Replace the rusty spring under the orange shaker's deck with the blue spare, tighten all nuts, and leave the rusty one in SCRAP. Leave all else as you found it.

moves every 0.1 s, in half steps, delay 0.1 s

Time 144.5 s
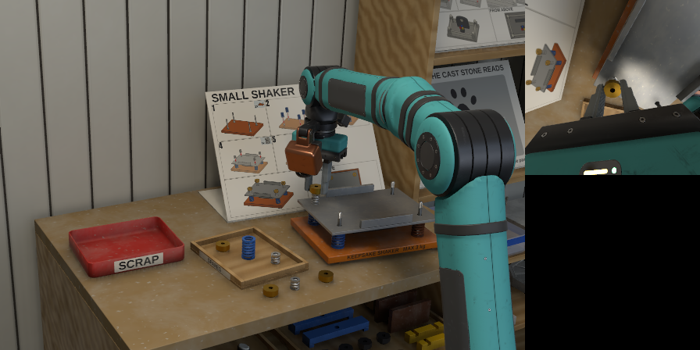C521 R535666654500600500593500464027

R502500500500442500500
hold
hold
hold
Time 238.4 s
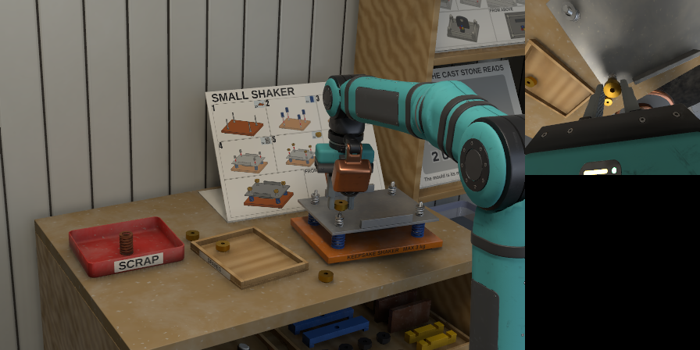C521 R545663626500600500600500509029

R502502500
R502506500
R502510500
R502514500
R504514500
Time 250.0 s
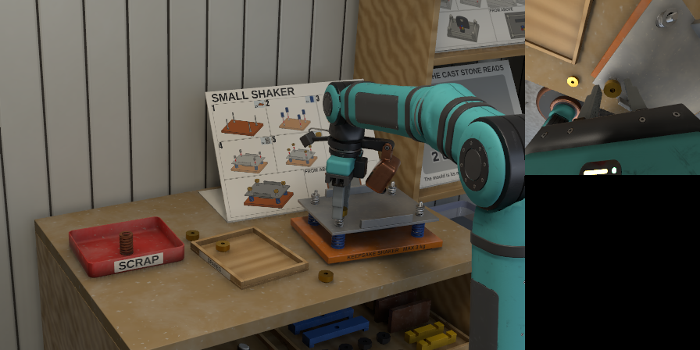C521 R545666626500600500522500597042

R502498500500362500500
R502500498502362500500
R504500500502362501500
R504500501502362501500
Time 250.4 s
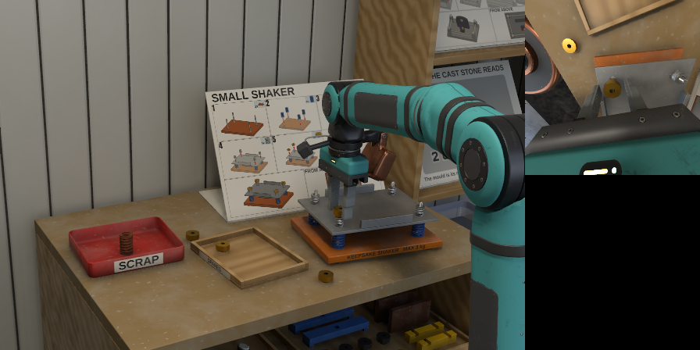C521 R545666626500600500444500583042

R503500500500362500500
R503500501500362500500
R502500499500362500500
R504500499500362500500
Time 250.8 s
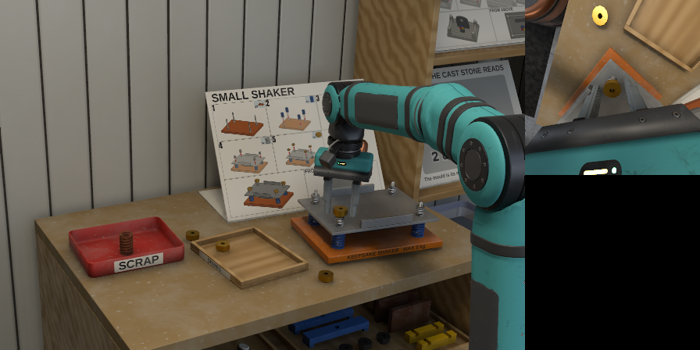C521 R545666626500600500401500516042

R504500500500362500500
R504500501500362500500
R502500501499362502500
R503500500499362502500
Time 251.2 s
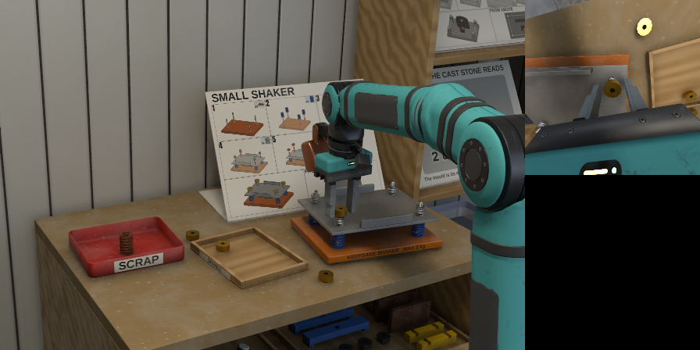C521 R545666626501600500420501439042

R503500500498360501500
R504500500500360500500
R503500501500362500500
R502502500500362500500
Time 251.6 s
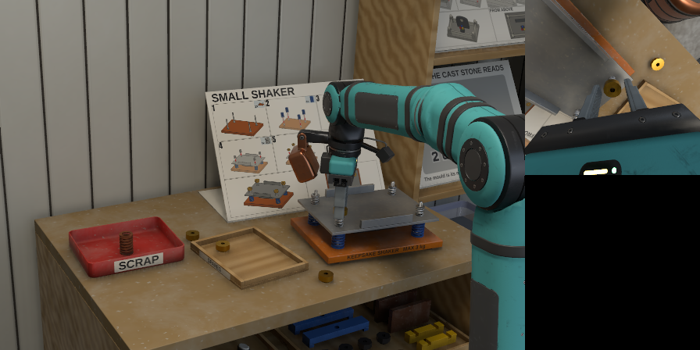C521 R545666626500600500490500400042

R502502500500362500500
R503502499500362500500
R503500499500362500500
R503500500500362500500
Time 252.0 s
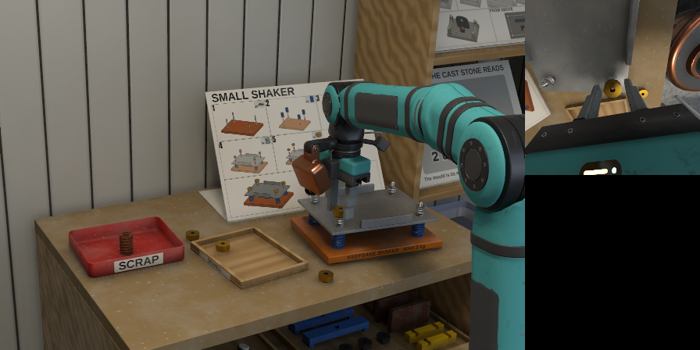C521 R545666626500600500566500424042

R503500500500362500500
R503500501500382500500
R504500501500424500500
R504500500500488500460
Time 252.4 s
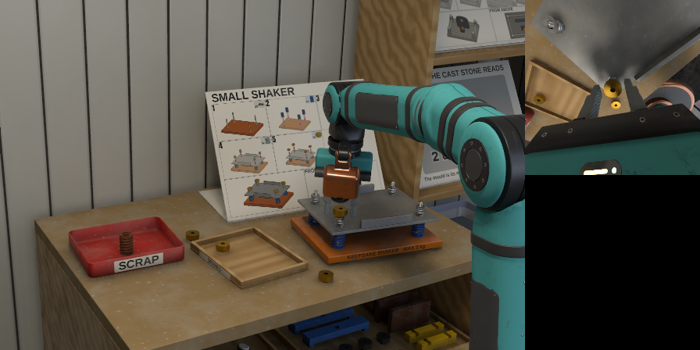C521 R545666626500600500600500494042

R504500500498556500500
R502500500498606500500
R502500500500630500500
R502500500500638500500
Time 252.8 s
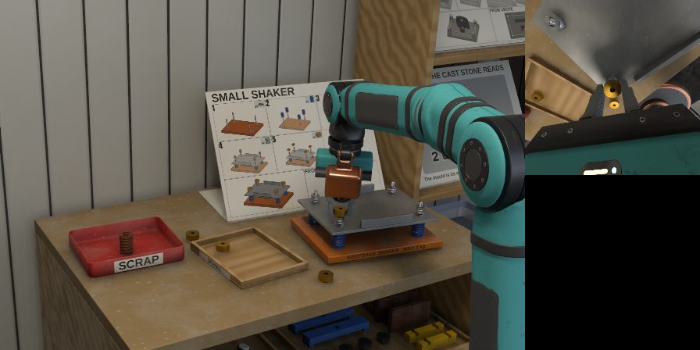C521 R545666626500600500598500480029

R503500501500638500500
R503500501500638500500
R503500500500638500500
R503500499500638500500
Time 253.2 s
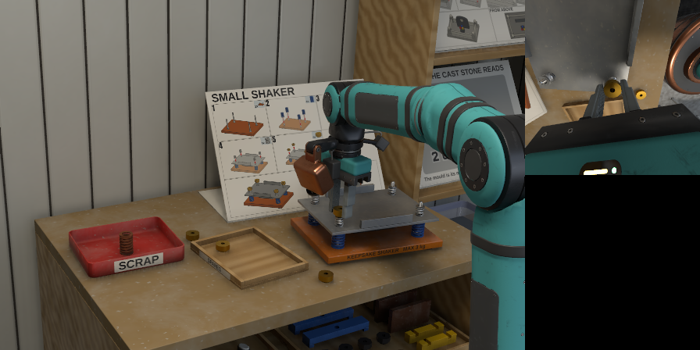C521 R545666626500600500553500415029

R502500501500638500500
R502500500500638500500
R502500500500638500500
R502500500500640500500
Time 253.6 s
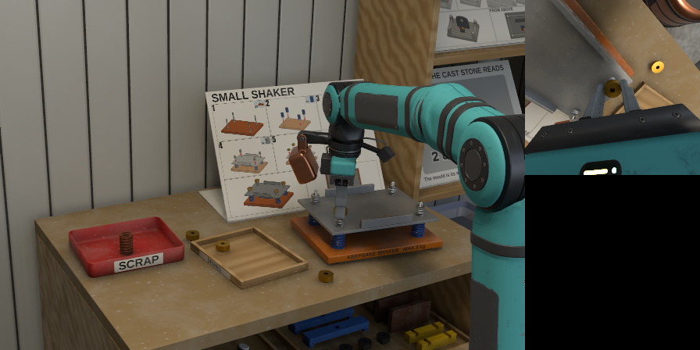C521 R545666626500600500475500403029

R503500501501638502500
R503500500501638502500
R503500500500638500500
R502500501500640500500
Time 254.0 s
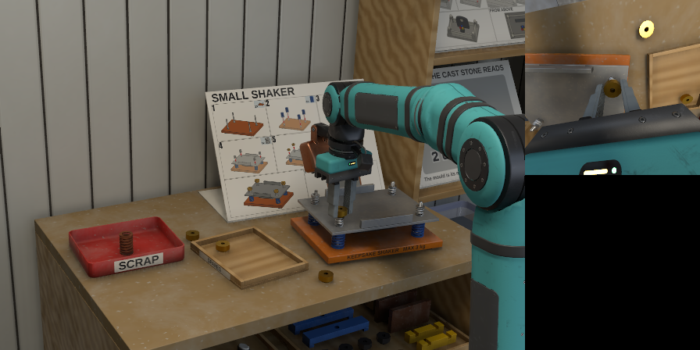C521 R545666626500600500413500452029

R502500501500640500500
R502500500500638500500
R502500500500638500500
R502500499500638500500
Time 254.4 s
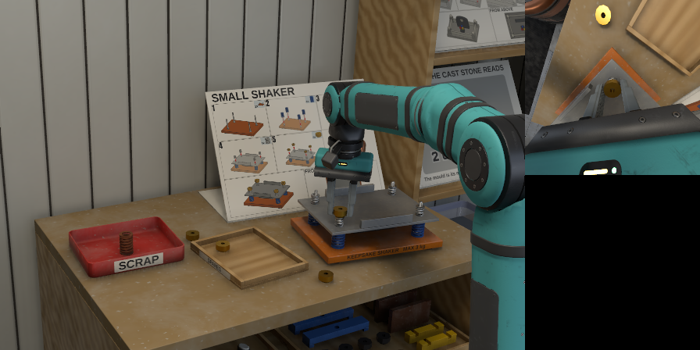C521 R545666626500600500405500531029

R503500501500638500500
R503500500500638500500
R503500500500638500500
R502500501500638500500
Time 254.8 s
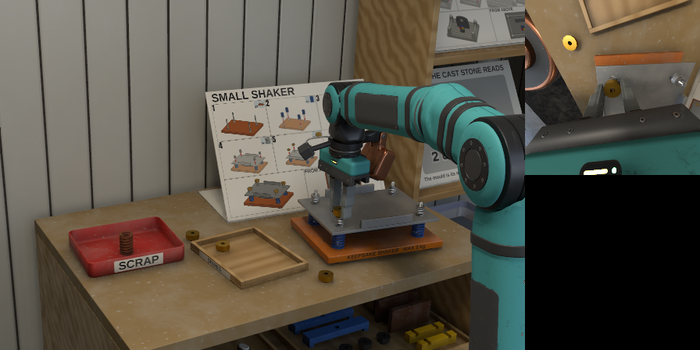C521 R545666626500600500457500590029

R502500500500638500500
R502500500500638500500
R502500500500638500500
R503500501500636500500
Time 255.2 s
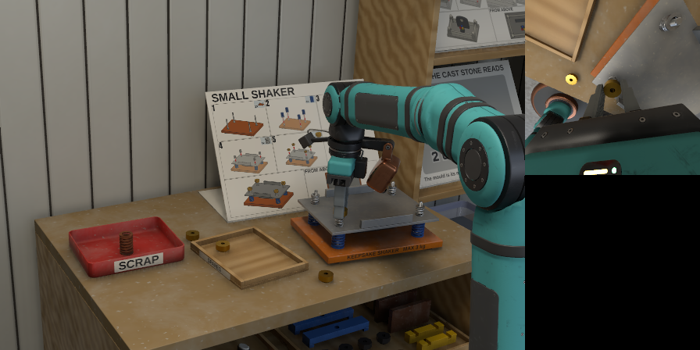C521 R545666626500600500536500593029

R503500501500602500500
R503500500500558500500
hold
hold
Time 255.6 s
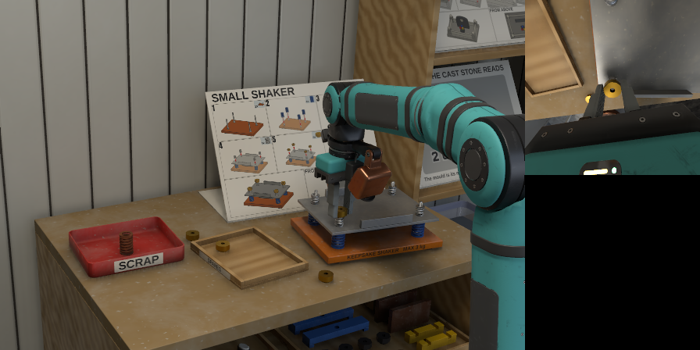C521 R545666626500600500585500553029

hold
R503500499500456500512
R503500499500410500500
R503500499500372500500
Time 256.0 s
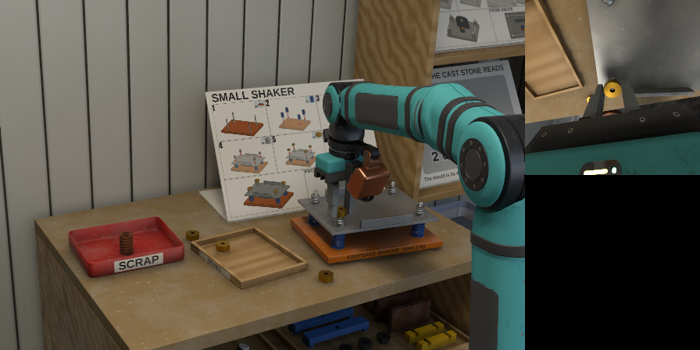C521 R545666626500600500584500555039

R503500500500362500500
R503502500500362500500
R503502501500362500500
R502502502500362502500
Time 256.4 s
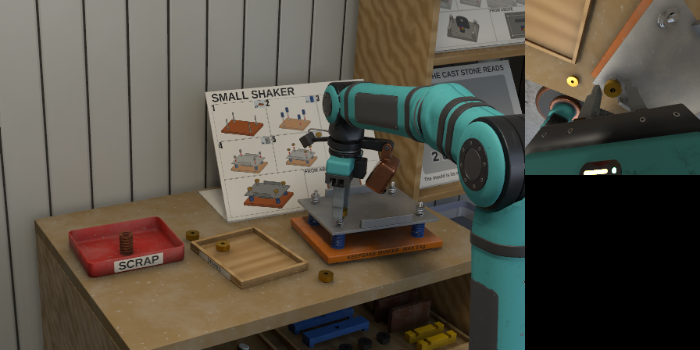C521 R545666626500600500522500598041

R502500500500362502500
R504500501502362500500
R504500500502362501500
R503500499502362501500
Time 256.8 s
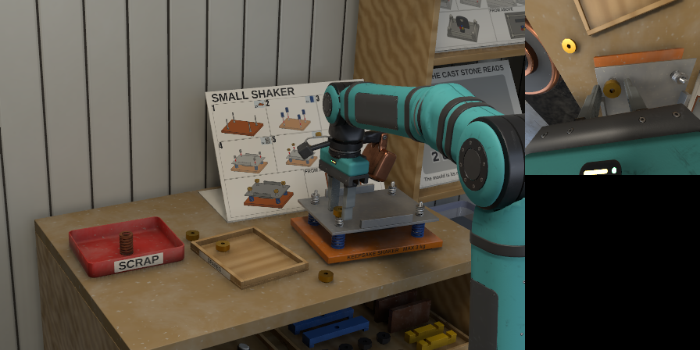C521 R545667626500600500444500583041

R503500500500362500500
R503500501500362500500
R502500499500362500500
R502500500500362500500
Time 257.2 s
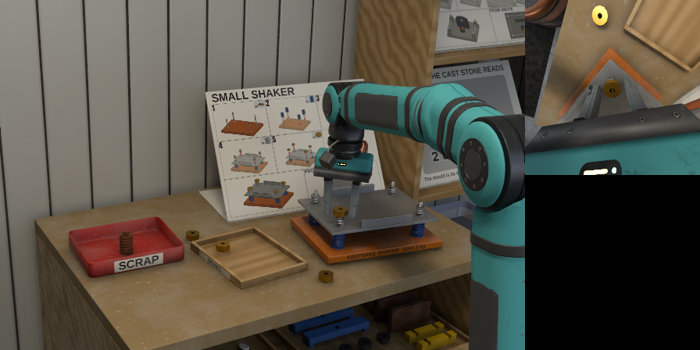C521 R545667626500600500401500516041

R502500500500362500500
R504500501500360502500
R504500500499360502500
R503500500499362502500
